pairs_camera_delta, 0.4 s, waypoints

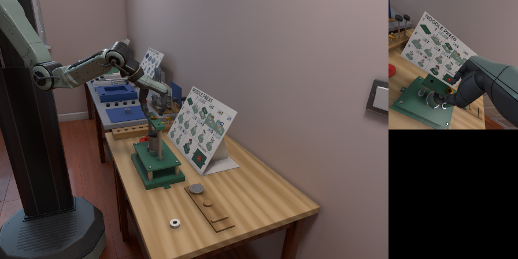R -155 -67 1079, -2 91 40, 92 -14 37, 20, tips 20 27 149, 20 80 150, 9 54 76, -13 52 67. Base. Camera 1397, 3 -91 -40

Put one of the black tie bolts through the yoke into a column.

position x=+9 y=-53 z=+61 rotation rx=-0.2 ry=+8.7 rz=+3.8 grip=+9 thumb thumb_x=+0 thumb_y=-4 thumb_z=+0 index index_x=-1 index_y=+8 index_z=+0 middle middle_x=+0 middle_y=-1 middle_z=+10 ring ring_x=+0 ring_y=-2 ring_z=+9 | base forward=+0 left=+0 turn_left=+0.0
